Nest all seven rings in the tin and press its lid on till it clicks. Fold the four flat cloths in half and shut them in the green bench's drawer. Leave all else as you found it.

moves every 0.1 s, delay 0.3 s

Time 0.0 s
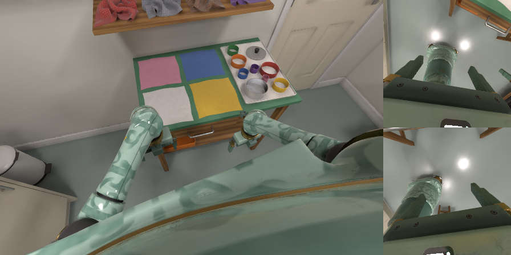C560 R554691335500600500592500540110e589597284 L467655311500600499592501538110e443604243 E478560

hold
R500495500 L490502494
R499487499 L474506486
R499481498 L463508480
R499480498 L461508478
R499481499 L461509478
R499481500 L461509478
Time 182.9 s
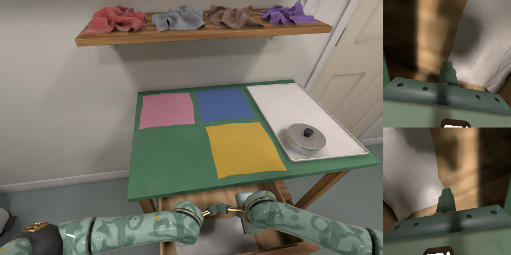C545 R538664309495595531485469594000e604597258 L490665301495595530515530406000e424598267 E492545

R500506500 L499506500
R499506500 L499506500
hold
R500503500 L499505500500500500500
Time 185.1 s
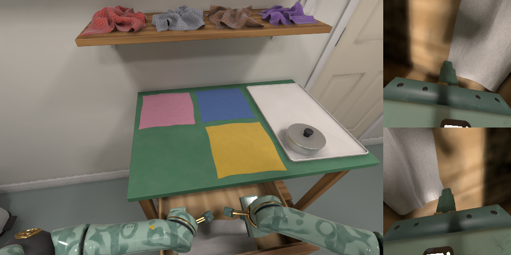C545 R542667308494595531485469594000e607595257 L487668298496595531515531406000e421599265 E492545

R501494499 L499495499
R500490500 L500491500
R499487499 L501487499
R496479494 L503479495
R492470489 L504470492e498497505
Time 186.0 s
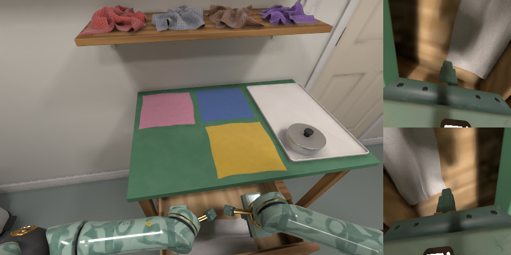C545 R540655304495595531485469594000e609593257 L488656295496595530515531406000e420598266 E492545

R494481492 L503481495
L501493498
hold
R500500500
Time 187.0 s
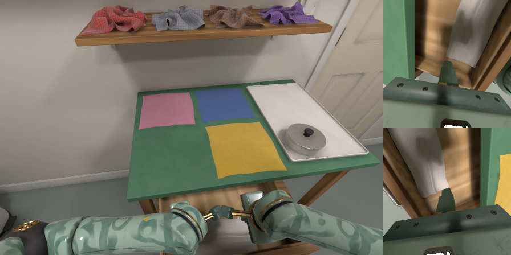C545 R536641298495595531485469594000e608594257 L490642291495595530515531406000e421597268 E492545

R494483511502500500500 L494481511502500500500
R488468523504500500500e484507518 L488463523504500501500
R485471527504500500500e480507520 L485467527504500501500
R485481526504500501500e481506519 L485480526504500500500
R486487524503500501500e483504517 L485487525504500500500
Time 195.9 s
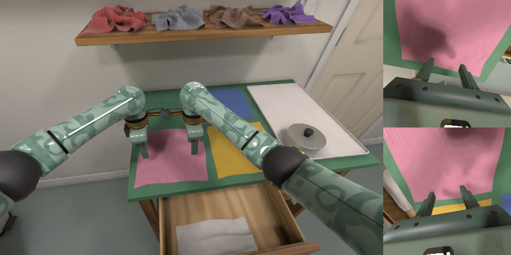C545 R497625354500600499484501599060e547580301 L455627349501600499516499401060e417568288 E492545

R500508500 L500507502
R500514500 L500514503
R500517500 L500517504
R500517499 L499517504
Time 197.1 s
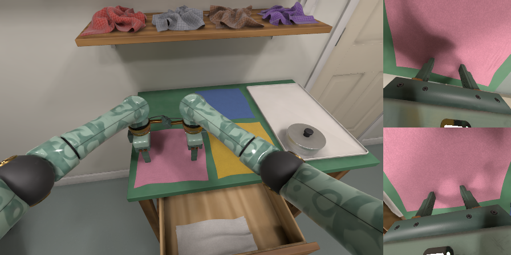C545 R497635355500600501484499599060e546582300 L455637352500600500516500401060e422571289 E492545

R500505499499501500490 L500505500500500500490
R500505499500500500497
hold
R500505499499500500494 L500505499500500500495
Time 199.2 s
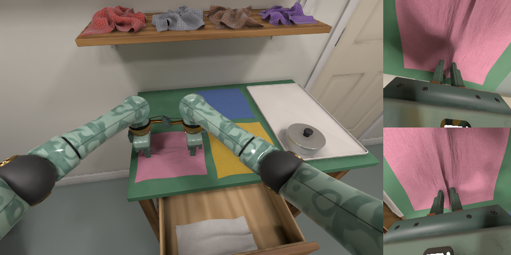C545 R497635355500600500484500599016e546582301 L455637352500600500516500401017e422571289 E492545

R501504502
L499504501
hold
hold
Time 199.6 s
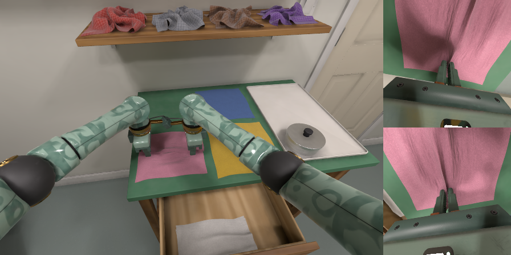C545 R497635355500600500484500599007e546582301 L455637352500600500515500401006e422571289 E492545

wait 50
R501501502 L499502501
R501500502 L499500501
R500498501 L499499500
R500495500501500500495 L500497499500500500495
R500493500 L500494498
R500492500 L500491498
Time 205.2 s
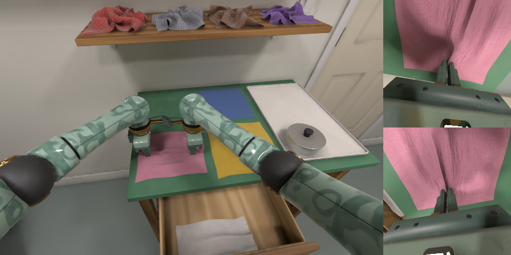C545 R497635354500600500484500599005e546582300 L455636351500600500515500401005e422571288 E492545

R500492501 L500491498
R500491501 L500492498
R500491501 L500492498
R500492501 L501492498
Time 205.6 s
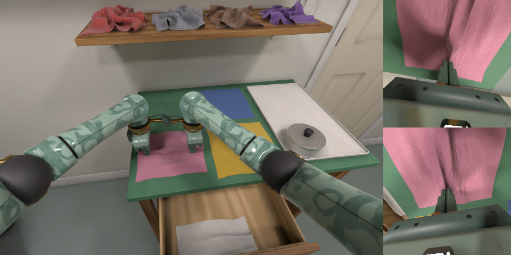C545 R497633354500600500484500599002e546582300 L455634351500600500515500401002e421570288 E492545

hold
R500499499
hold
hold
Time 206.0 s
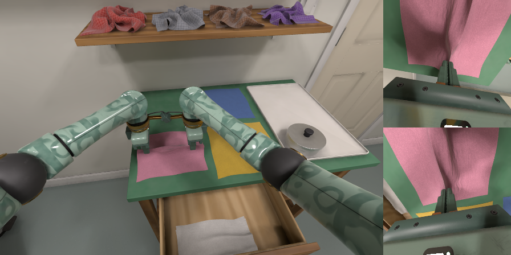C545 R497629355500600500484500599002e546581301 L455631350500600500515500401002e419569288 E492545

R500491500 L500491498
R500483500 L500482496
R500479500 L500478495
R500478500 L501479495
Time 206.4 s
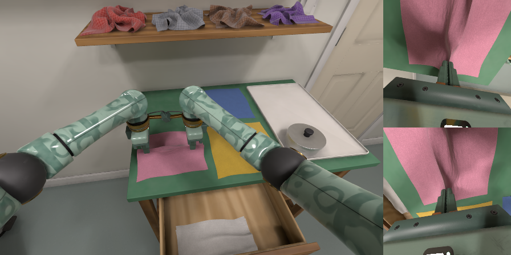C545 R497629355500600500484500599002e546581301 L455630350500600500515500401002e419569288 E492545

R501476499 L500477496
R501473497 L500473496
R500471497 L501471496
R502471496 L502471495
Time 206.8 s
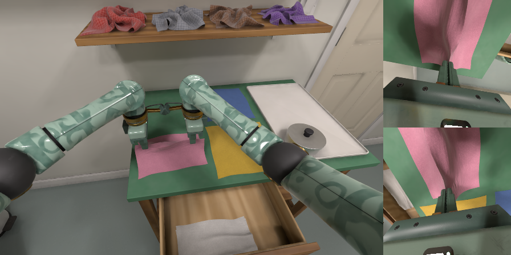C545 R497619355500600501484499599002e547578303 L455621349500600500516500401002e416566288 E492545

R510472490e522485510 L510473490
R520477483e541482511 L520477483
R529486476e551484507 L529486476
R533495472498500500500e551490500 L532495472
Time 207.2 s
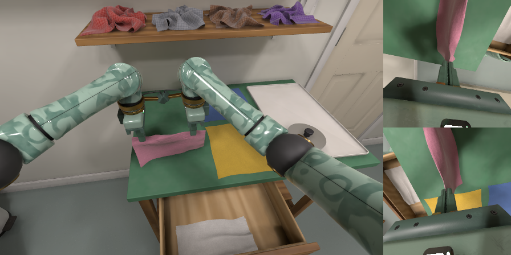C545 R498607354500600501484499599002e549574305 L456609347500600500516500401002e413560290 E492545

R533500471e546497494 L532499473
R532501471e542499491 L532500473
R528501473e535500490 L528501474
R523501475 L523501476
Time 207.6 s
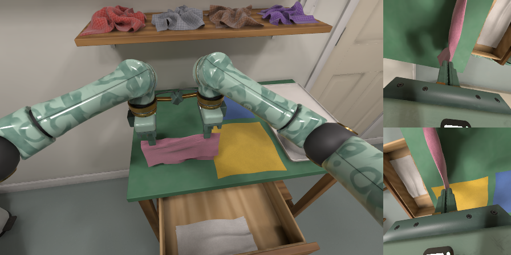C545 R510602344500600501484499599002e568569308 L468604337500600500516500401002e413557291 E492545

R520501476 L519501477
R520501477 L519501477
R521502477 L520501477
R520503477 L520501478
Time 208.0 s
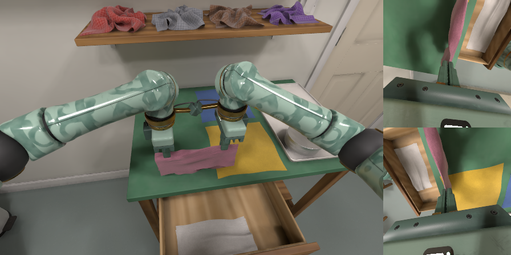C545 R521602333500600501484499599002e584569304 L479605326500600500516500401002e416557292 E492545

R516506481 L516505482
R511510485e511508488 L511510485
R509512487e509511488 L509512487
R508514489 L508514488
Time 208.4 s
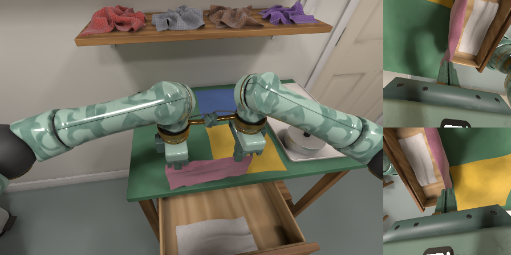C545 R530604324499600501484499599002e595568298 L488605317500600500516500401002e420556293 E492545

R505521492 L505521492
R502528495 L502528496
R500531497 L500532497e501526490
R500532497 L500532497
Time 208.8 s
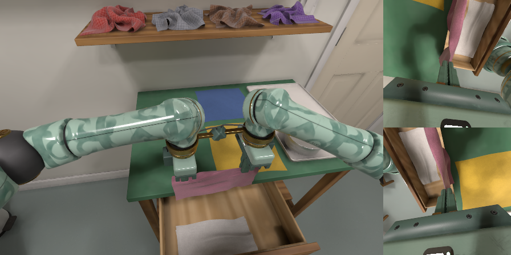C545 R534609319500600500484500599002e600572293 L492611312500600500516500401002e422560293 E492545

R501532497e495524483 L501531497
R501530496e495522483 L501530497
R500519498 L500519498
hold
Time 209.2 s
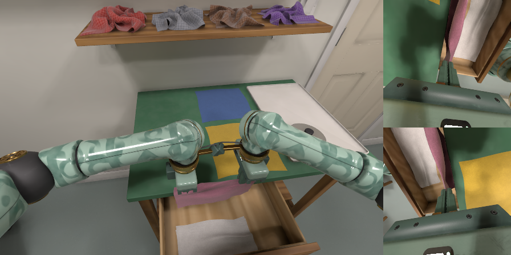C545 R534623317500600500484500599002e599581287 L492625311500600499516499401002e424569289 E492545

hold
L500499500
hold
hold
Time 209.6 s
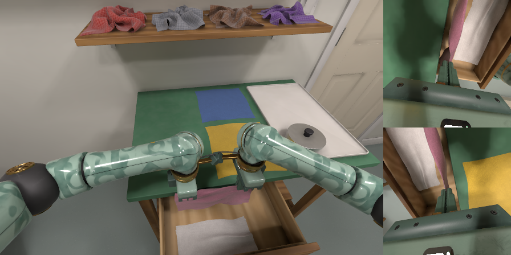C545 R534630317500600500484500599002e598587282 L492632310500600500515500401002e424575287 E492545

L500499500
hold
L500499500
L500499500
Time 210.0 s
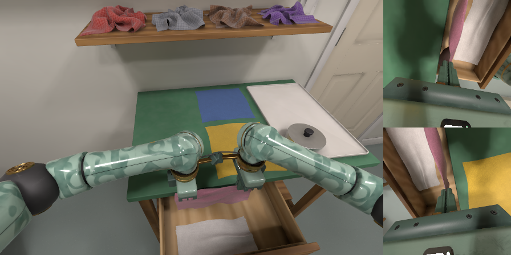C545 R534630317500600500484500599002e598587282 L492632310500600500515500401002e424575287 E492545

hold
hold
hold
hold
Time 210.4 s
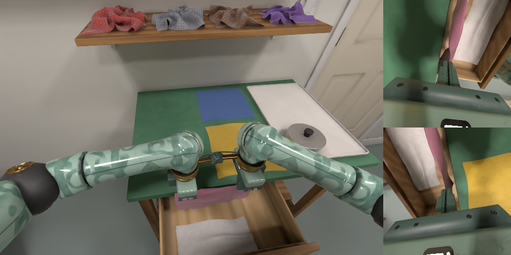C545 R534630317500600500484500599002e598587282 L492632310500600500515500401002e424575287 E492545

hold
hold
hold
hold
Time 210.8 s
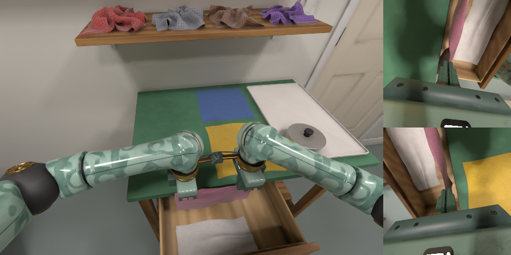C545 R534630317500600500484500599002e598587282 L492632310500600500515500401002e424575287 E492545

hold
hold
hold
hold
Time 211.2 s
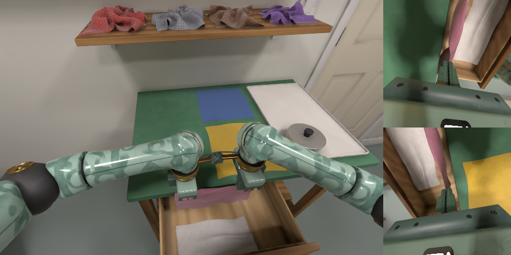C545 R534630317500600500484500599002e598587282 L492632310500600500515500401002e424575287 E492545

hold
hold
R500501499 L500500499
R501507497 L500507498
